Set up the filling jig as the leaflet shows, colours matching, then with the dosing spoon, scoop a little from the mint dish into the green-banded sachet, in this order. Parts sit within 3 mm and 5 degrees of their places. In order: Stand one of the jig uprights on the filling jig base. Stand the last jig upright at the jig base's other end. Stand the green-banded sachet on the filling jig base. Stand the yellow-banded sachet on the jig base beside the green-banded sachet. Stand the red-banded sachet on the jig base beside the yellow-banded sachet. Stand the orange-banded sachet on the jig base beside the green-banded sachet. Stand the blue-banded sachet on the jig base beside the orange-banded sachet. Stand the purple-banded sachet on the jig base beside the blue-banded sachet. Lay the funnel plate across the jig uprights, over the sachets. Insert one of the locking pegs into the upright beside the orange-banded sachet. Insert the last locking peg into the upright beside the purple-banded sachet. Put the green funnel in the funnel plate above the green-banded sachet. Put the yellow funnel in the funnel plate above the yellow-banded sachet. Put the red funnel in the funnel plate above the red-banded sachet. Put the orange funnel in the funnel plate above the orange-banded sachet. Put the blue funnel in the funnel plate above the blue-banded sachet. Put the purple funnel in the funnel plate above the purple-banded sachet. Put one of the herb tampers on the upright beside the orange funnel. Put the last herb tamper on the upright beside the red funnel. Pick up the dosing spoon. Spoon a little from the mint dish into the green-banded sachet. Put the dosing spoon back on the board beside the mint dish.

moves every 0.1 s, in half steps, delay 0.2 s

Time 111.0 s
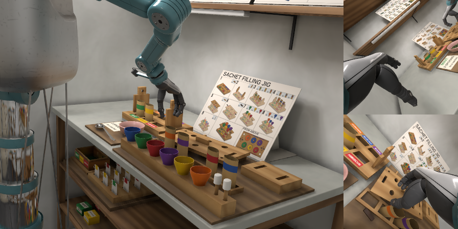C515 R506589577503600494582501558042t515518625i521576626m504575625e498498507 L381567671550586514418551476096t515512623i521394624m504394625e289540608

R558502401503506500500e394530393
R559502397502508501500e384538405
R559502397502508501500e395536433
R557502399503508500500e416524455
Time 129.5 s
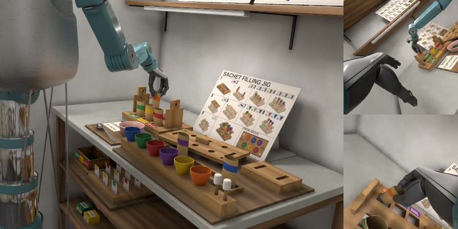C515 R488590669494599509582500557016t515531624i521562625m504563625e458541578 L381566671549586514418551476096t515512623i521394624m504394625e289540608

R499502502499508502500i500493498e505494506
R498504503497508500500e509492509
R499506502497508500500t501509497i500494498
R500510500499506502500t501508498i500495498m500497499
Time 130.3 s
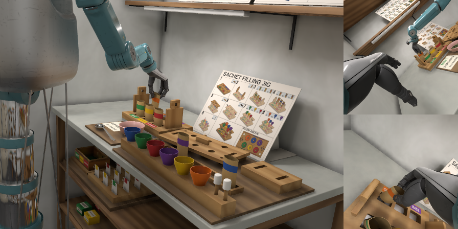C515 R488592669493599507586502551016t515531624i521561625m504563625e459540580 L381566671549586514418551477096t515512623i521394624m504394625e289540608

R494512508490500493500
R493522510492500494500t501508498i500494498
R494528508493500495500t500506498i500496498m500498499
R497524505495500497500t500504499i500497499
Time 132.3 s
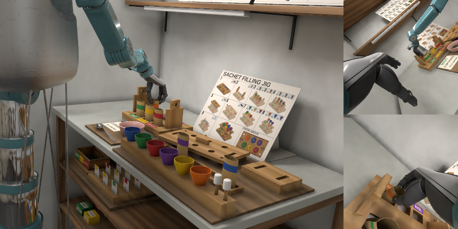C515 R487599670499600499586501551025t514526625i521565625m504566625e456537586 L381566671549586514418551477096t515512623i521394624m504394625e289540608

Rm500503500
hold
hold
hold
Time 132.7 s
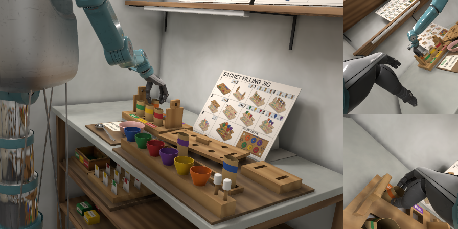C515 R487599670499600499586501551038t515520625i521573626m504573625e456537586 L381566671549586514418551477096t515512623i521394624m504394625e289540608

hold
R500480500
R501458496e515502489
R502436477e528512468
R502428452t500498500i500502500m500502500e532522449
R502442425e531532426
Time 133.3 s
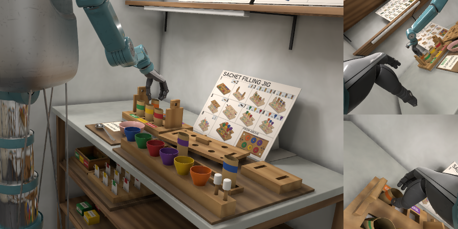C515 R487591669499600500586501551038t515520625i521573626m504573625e459538583 L381566671550586514418551477096t515512623i521394624m504394625e289540608

R504464402497498500500
R503486389497498500500
R505498386
R506504384
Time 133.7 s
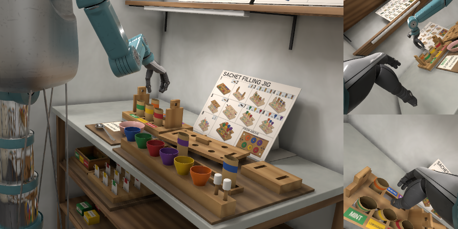C515 R487582650499600500586501552042t515519625i521575626m504575625e464545564 L381566671550586514418551477096t515512623i521394624m504394625e289540609

R508506385498498499500
R512508386
R517508387e518482385
R523506389
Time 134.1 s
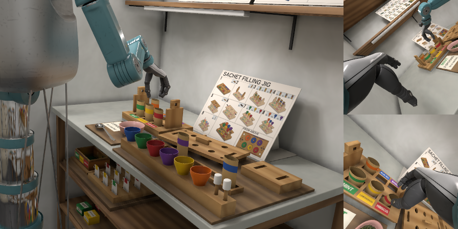C515 R489583625500600500585501553042t515519625i521575626m504575625e467547540 L381566671550586514418552477096t515512623i521394624m504394625e289540609

R528506392500498500500
R534506394
R538506395
R544506396
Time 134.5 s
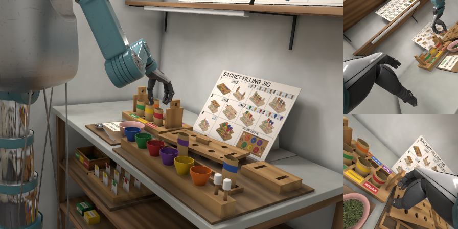C515 R495584602500600500585500553042t515519625i521575626m504575625e470539515 L381566671550586514418552477096t515512623i521394624m504394625e289540608

R549506400
R554506401500498500500
R555506402
R557506403
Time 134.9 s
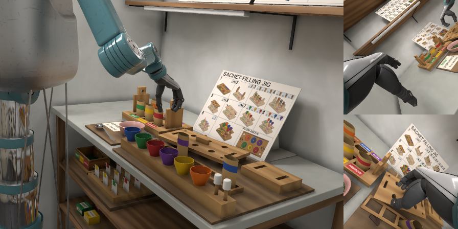C515 R505586580499600500584501554042t515519625i521575626m504575625e468527496 L381566671550586514418552477096t515512623i521394624m504394625e289540608

R558506404498500499500
R558506404e473466461
R558506404500498500500e460486469
R557506403e465490477
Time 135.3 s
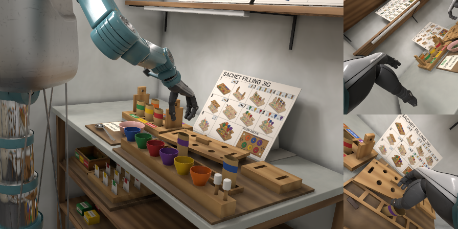C515 R517587560499600499584501555042t515519625i521575626m504575625e465515485 L381566671550586514418551477096t515512623i521394624m504394625e289540608

R557508403e477488484
R558508404e486488488
R558508404498498499500e496492492
R557506403e500498497
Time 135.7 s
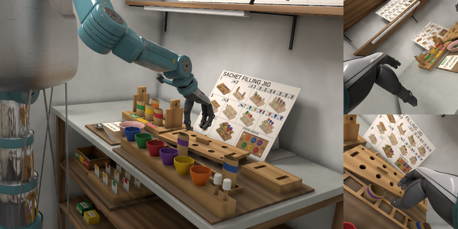C515 R530588539499600500583501555042t515519625i521575626m504575625e460512481 L381566671550586514418551477096t515512623i521394624m504394625e289540608

R558504401e500512507
R558504404e499532519
R556506407501498498500e505544531
R546510422e516540533
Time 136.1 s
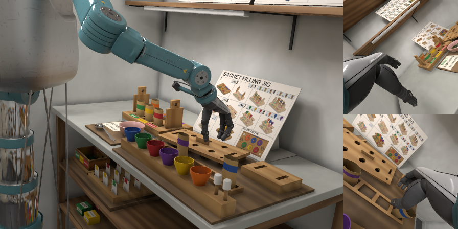C515 R542589518499600500583501556042t515519625i521575626m504575625e460515482 L381566671550586514418551477096t515512623i521394624m504394625e289540608

R535514441498498499500e523522526
R521514463
R510512483
R503510495
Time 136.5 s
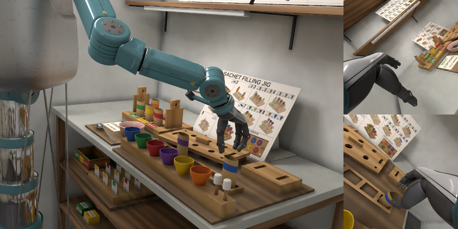C515 R550592505500600501582500557042t515519625i521575626m504575625e464521488 L381566671549586514418551476096t515512623i521394624m504394625e289540608

R501506498
hold
R500502500
hold
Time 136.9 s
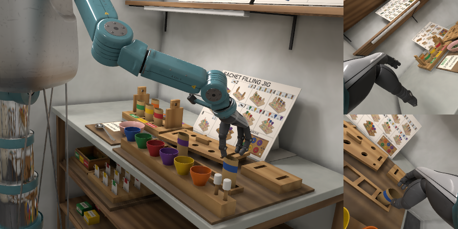C515 R550593504500600500582500557042t515519625i521575626m504575625e465521488 L381566671549586514418551477096t515512623i521394624m504394625e289540609

hold
R500514500
R500526500
R502532501500502500500
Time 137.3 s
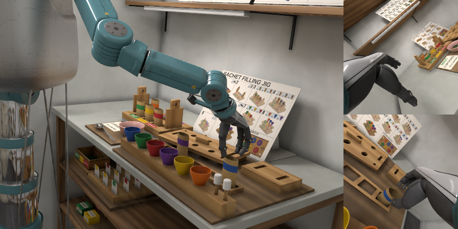C515 R550594504500600500582500557042t515519625i521575626m504575625e465522489 L381566671549586514418551477096t515512623i521394624m504394625e289540609

R500530500
R500520500
hold
hold
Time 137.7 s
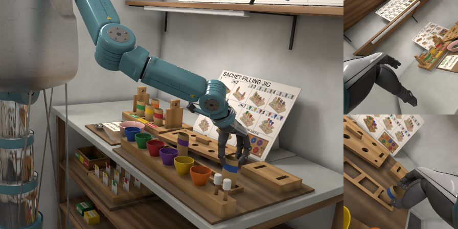C515 R550600504500600500583500556042t515519625i521575626m504575625e466525492 L381566671549586514418551476096t515512623i521394624m504394625e289540609

Rt500504500i500496500m500497500
Rt500509500i500490500m500492500
Rt500512500i500488500m500488500
Rt501509498i499494498m500497499
Rt500501500i500497500m500499500
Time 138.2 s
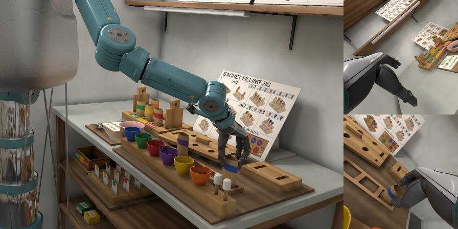C515 R550600504500600500583500556030t515524625i521569626m504570625e466525492 L381566671549586514418551477096t515512623i521394624m504394625e289540609

Rt501509498i499492498m500497499
Rt502521493i499483495m500491497
Rt504534486i499476491m500488496
hold
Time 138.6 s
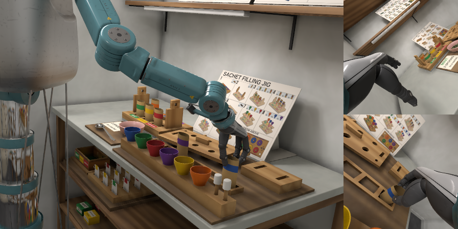C515 R550600504500600500583500556022t515528624i521564625m504566625e466525492 L381566671549586514418551477096t515512623i521394624m504394625e289540609

Rt503530488
Rt503526490i498482493m501492497
Rt502520493i498486495m501494498
Rt502514495i499489496m500497499
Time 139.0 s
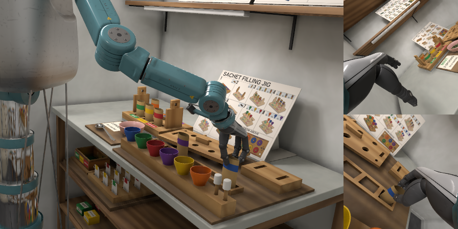C515 R550600504500600500583500556012t515534623i522560625m504562624e466525492 L381566671549586514418551477096t515512623i521394624m504394625e289540609

R500496500t501507498i500493498m500499500
R500480500t501503499i500496499m499500500
R499458502t501501499i500497499
R494430508t501501499i500498499m500501500
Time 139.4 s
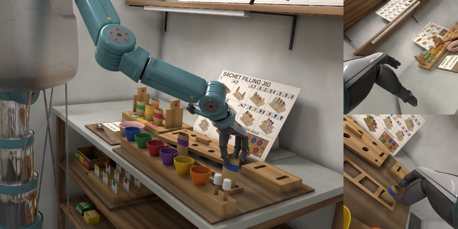C515 R550599504500600500583500556014t515533623i521561625m504563624e466524491 L381566671549586514418551476096t515512623i521394624m504394625e289540609

R488412521t501503499m501500500e473466461
R475410541502500501500t501508498i500495498m501499499e461490475
R465418559t501515496i499491497m500496499e456520493
R455436574502500501500t502521494i499486496m500494498e458530504
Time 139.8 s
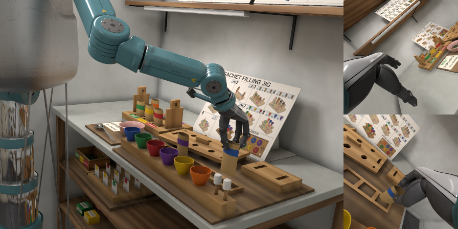C515 R548584507500600500583500556018t515530623i521562625m504564625e460519484 L381566671549586514418551477096t515512623i521394624m504394625e289540608

R450452584t502521493i499486495m500493498e466522503
R448468591503500502500i499485495e473516503
R444480593t502516495i499487496
R442488596503498502500t502513496i500490497m500495498
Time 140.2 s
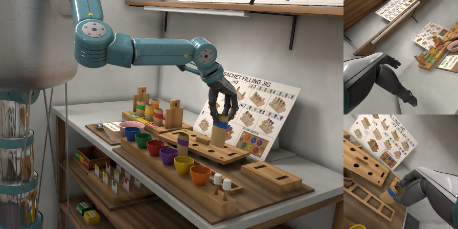C515 R539571523500600500583500556014t515533623i521561625m504563624e452524485 L381567671549586514418551476096t515512623i521394624m504394625e289540608

R443494597t502510497i500492497m500497499
R443498597503500502500t501507498i500494498m500498499
R443500597t501505499i500496499m500499500
R442500596t501504499i500497499
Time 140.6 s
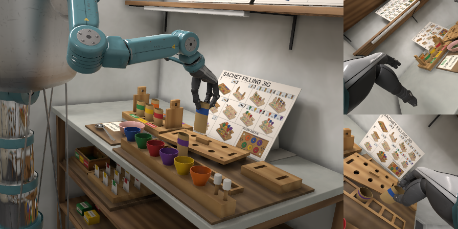C515 R526569544499600502583500556014t515532624i521561625m504562624e449529488 L381566671549586514418551476096t515512623i521394624m504394625e289540609

R442500596503498502500t501504499m500499500e507530535
R443502597t500504499i500497499e512528538
R444502595t500503499m500499499
R443500597503500502500t500505499
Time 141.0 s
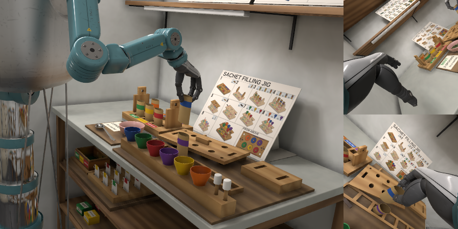C515 R514569565498600503583500556017t515530624i521562625m504563625e449536496 L381566671549586514418551476096t515512623i521394624m504394625e289540609

R443500597t500506498
R448500598t501510498i499494499m500498500
R453502601502498501500t501511497i499493498m500497499
R460502604503498502500t501512497
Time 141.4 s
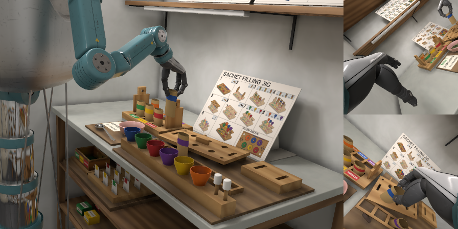C515 R502569585497600505583500556018t515530624i522562625m504563625e451544510 L381566671549586514418551476096t515512623i521394624m504394625e289540608

R466502606t501509498
R477502609t501508498i500494498
R486500610503500502500t501507498i500495498
R500500610m501498499
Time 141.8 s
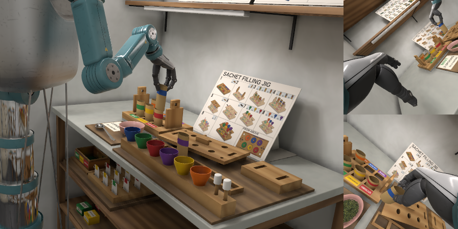C515 R494570608496600506582500557017t515531624i521561625m504563625e454550530 L381566671549586514417551476096t515512623i521394624m504394625e289540608

R510502610t501506499
R516510609502500501500t501508498
R521520606503500502500t501511497i499493498m500497499
R522542594
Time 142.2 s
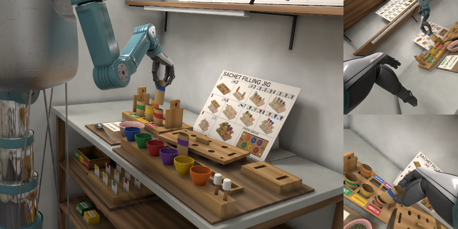C515 R494570632495600507582500557017t515530624i521561625m504563624e458550552 L381566671549586514417551476096t515512623i521394624m504394625e289540608

R518564579
R510574551i500493498
R506568526503500500500
R502550511
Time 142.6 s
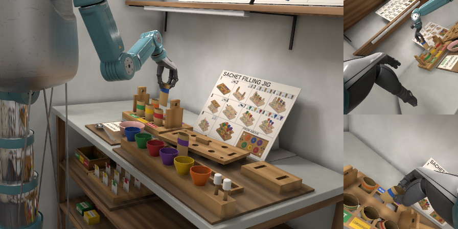C515 R498580651494600507582501557016t515531624i521561625m504563624e458547566 L381566671549586514417551476096t515512623i521394624m504394625e289540608

R500532503t501509497
R501516498t501509498i499494498
R500510497
Rt501510498i500493498
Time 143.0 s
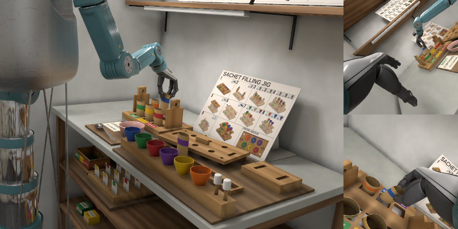C515 R499589653494599508582500557016t515531624i521561625m504563624e457547566 L381566671549586514418551477096t515512623i521394624m504394625e289540608

hold
Rt501509497i500494498
Rt501507498i499495499
Rt501505499i499497500m500498500
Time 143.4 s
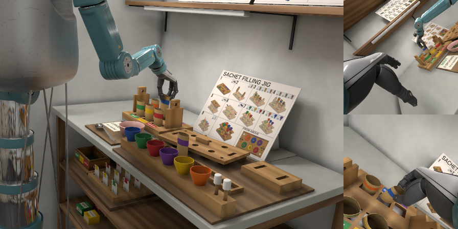C515 R498590653494599508582500557016t515531624i522561625m504563624e457547566 L381566671549586514418551477096t515512623i521394624m504394625e289540608

R500500500500504500500i500496499
R499502502500508500500
R499504502501510498500t501504499i500497499m500499499e502498504
R499504502501510498500t501503499i500498499
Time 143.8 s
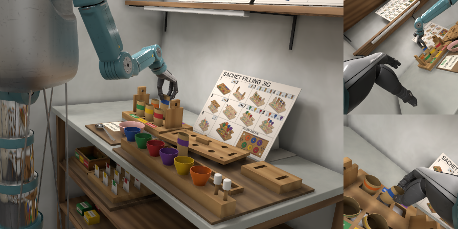C515 R498590653494599509583500555017t515530624i521561626m504563625e456547566 L381566671549586514418551477096t515512623i521394624m504394625e289540608

R500510500t501502500i499499500e511498498
R500514500e514498498
R504510498498500499500t500507498i500496499m500499500e511498498
R502504497497500498500t500507498
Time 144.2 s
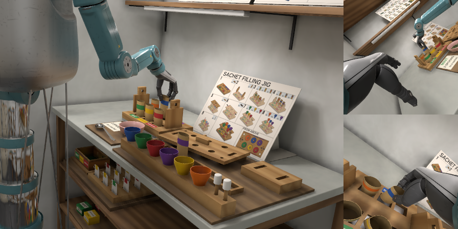C515 R498592653495599509586499551019t516529625i521562626m504563625e458547566 L381566671550586514418551476096t515512623i521394624m504394625e289540608

R499506502493500495500t500506499i500496499
R494512508490500493500t500504499m500498500
R493520510490500493500t500505499
R494526508493500495500
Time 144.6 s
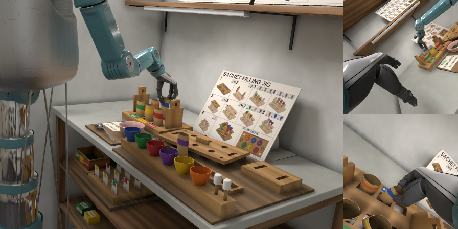C515 R499593653498600506586499551019t515529625i522562626m504564625e458546568 L381566671549586514418551477096t515512623i521394624m504394625e289540608

R495524507497500498500t500504499i500497499
R497514505498500499500t500503499
R499508502498500499500i500498499
R500506500m500499500e510496500
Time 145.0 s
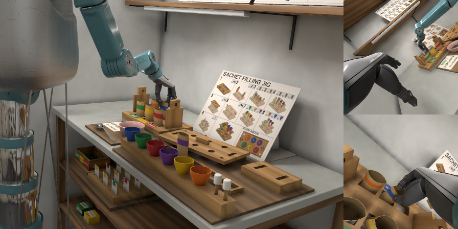C515 R497598655501600501586499551019t515529625i521562626m504563625e457545571 L381566671549586514418551476096t515512623i521394624m504394625e289540608

hold
Rt501508498i499496499m500498499
Rt501509498i499495499
hold
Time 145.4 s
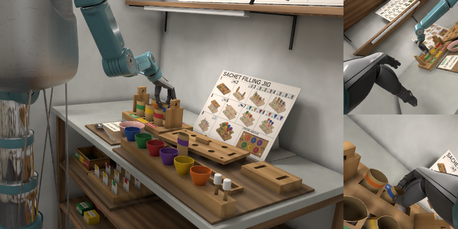C515 R498599655501600501586499551019t515529624i522562625m504564626e458545571 L381566671549586514418551477096t515512623i521394624m504394625e289540608

Rt500506499i500496499
Rt500502500i500499500m500499500
Rt500499500i500501500m500501500
Rt500498500i500502500m500502500
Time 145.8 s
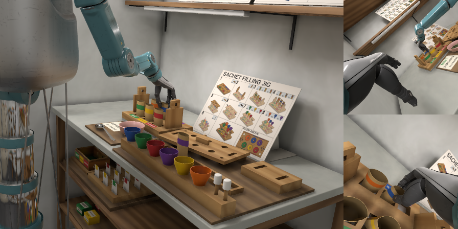C515 R497599655501600501586499551018t515529624i521562626m504563625e458545571 L381566671549586514418551476096t515512623i521394624m504394625e289540608

Rt500498500i500502500m500502500
Rt500497500i500503500m500503500
Rt500495500i500507500m500506500
Rt500493500i500508500m500507500
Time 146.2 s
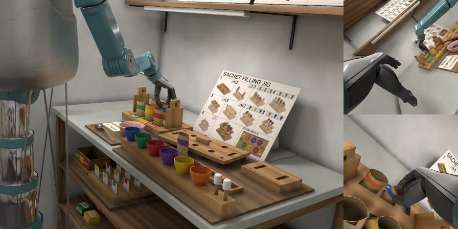C515 R497599655501600501586499551024t515527625i521565626m504566625e458545571 L381566671549586514418551476096t515512623i521394624m504394625e289540608

Rt500495500
hold
hold
hold
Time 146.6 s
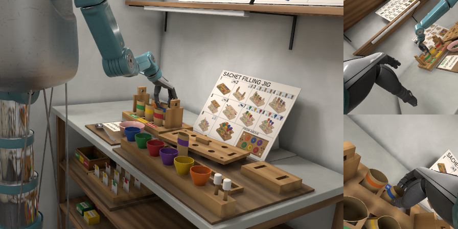C515 R497599655501600501586499551037t515520625i521573626m504573626e458545571 L381566671549586514418551477096t515512623i521394624m504394625e289540608

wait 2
R500478500
R500454497
R503430482
R508416464t500499500i500502500m500502500
R514422436t500498500
